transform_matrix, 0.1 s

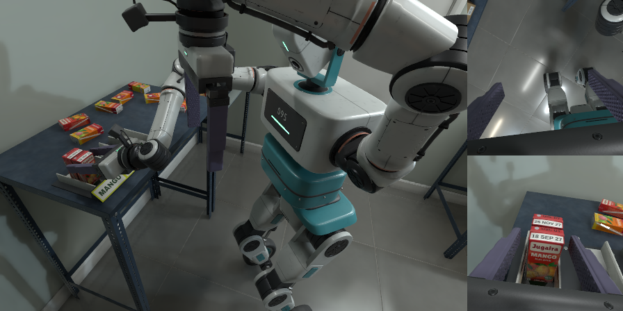R 680 -150 90, 73 -59 -35, -63 -77 -1, 73. L 412 157 313, 0 0 -100, 0 -100 0, 128. Base. Camera 512 524 573, -32 -73 -61, -93 35 6
right matrix: 0.265 -0.634 0.727 0.680 -0.224 -0.773 -0.593 -0.150 0.938 -0.006 -0.347 0.090; gripper: 0.073
left matrix: 1.000 0.001 0.001 0.412 0.001 -1.000 -0.001 0.157 0.001 0.001 -1.000 0.313; gripper: 0.128
base: 0.000 0.000 0.000

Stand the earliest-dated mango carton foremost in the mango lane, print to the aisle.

right matrix: 0.311 -0.627 0.715 0.677 -0.224 -0.779 -0.586 -0.172 0.924 0.022 -0.383 0.131
left matrix: 1.000 0.001 0.001 0.412 0.001 -1.000 -0.001 0.157 0.001 0.001 -1.000 0.314
